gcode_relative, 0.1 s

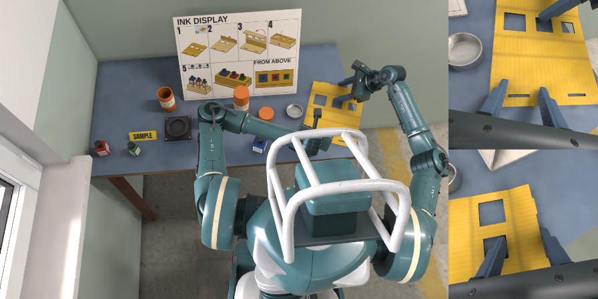R 622 -110 20, 17 58 -80, 98 -11 13, 54. L 439 -38 18, 62 -20 -75, -31 -95 0, 48. Base. Camera -170 132 1094, 41 11 -90, 18 -98 -4

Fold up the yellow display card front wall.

T1 G91 G1 X-2.0 Y0.4 Z1.0 A-0.5 B-3.6 C0.0 S43.7
